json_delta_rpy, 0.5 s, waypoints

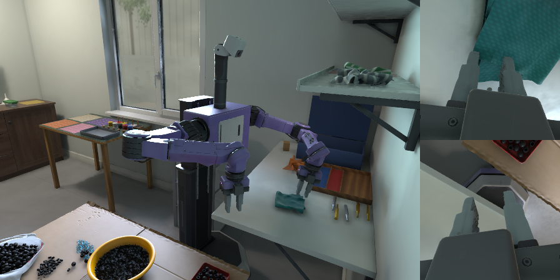R 380 -306 111, 0 0 -100, -54 -84 0, 33. L 487 80 47, -15 -9 -98, -85 -50 17, 27. Base. Camera 842 -967 651, -62 71 -33, 75 67 2

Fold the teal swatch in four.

{"right": {"position": {"x": -0.2, "y": -0.2, "z": 0.4}, "grip": 0.34}, "left": {"position": {"x": -91.3, "y": -32.6, "z": 50.1}, "rotation": {"roll": 3.4, "pitch": -12.8, "yaw": -8.6}, "grip": 0.55}, "base": {"forward": 0.1, "left": 0.0, "turn_left": 0.0}}
